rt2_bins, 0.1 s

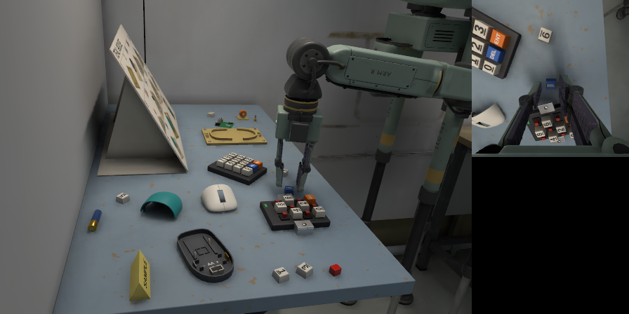R 610 363 34, 0 0 -100, -98 21 0, 30. Base. Camera 843 1054 396, -15 -90 -41, -99 13 7

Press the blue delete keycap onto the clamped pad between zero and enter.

0 128 128 125 128 128 128 190 128 128 128
